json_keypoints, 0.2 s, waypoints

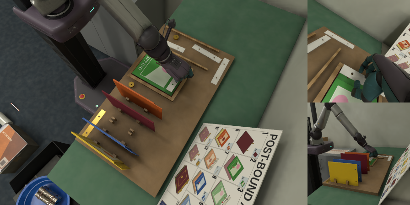R 621 57 60, 0 16 -99, 100 0 0, 12, tips 17 28 107, 18 64 108, 6 45 64, -10 42 57, -22 41 52. Base. Camera 741 -293 702, -21 27 -94, 84 53 -4
{"arm": {"points": [620.8, 37.3, 178.2, 605.0, 57.0, 59.8, 636.7, 57.0, 59.8], "thumb": [17.5, 27.8, 106.8], "index": [17.7, 64.3, 108.1], "middle": [6.4, 44.9, 64.2], "ring": [-9.7, 42.4, 57.3], "little": [-21.8, 41.2, 51.9]}, "base": [0.0, 0.0, 0.000]}

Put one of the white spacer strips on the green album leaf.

{"arm": {"points": [621.0, 38.3, 166.6, 611.4, 56.7, 48.0, 631.4, 56.5, 48.0], "thumb": [17.1, 30.0, 105.0], "index": [18.1, 59.8, 106.2], "ring": [-9.8, 42.6, 57.2], "little": [-21.5, 41.2, 51.8]}, "base": [0.0, 0.1, 0.000]}
